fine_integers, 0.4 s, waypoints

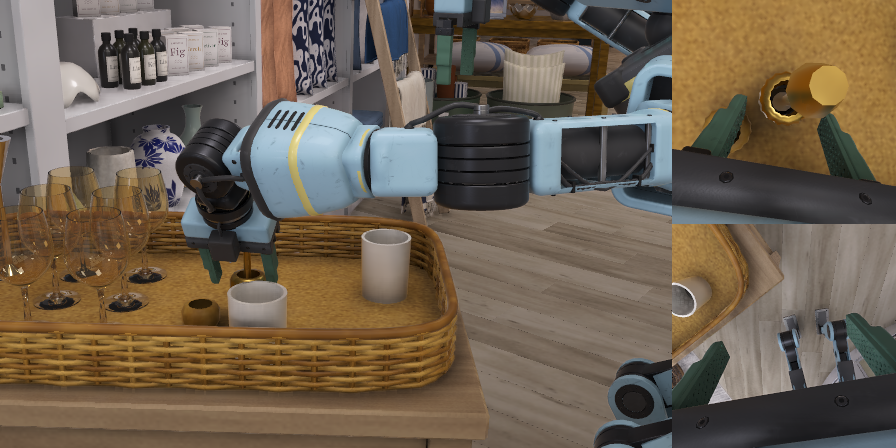R 469 63 310, 0 0 -100, 0 -100 0, 110. L 629 448 74, 12 -45 -89, -97 -25 0, 68. Camera 93 1291 483, 41 -86 -32, -90 -43 1
46938,6324,31031,-31408,12,1,11000,62917,44766,7441,22102,-17111,5454,6752

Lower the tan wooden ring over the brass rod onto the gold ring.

46931,6343,31045,-31406,2,1,11000,65248,48004,8917,23062,-16379,5336,6252
